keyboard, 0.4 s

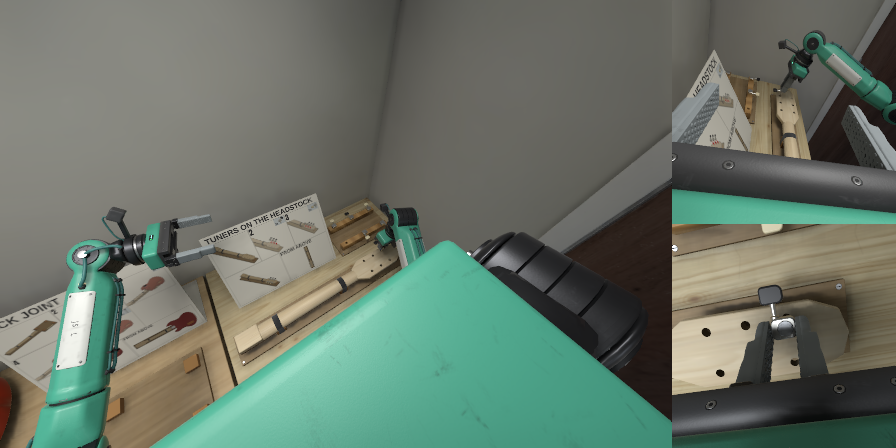R 189 745 489, -11 98 17, 85 1 53, 21. L -318 448 329, 89 14 43, 44 -14 -89, 110. Base. Camera 1703, 0 78 62, 100 0 0

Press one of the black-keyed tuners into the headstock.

R> a1 f6 s1 x21
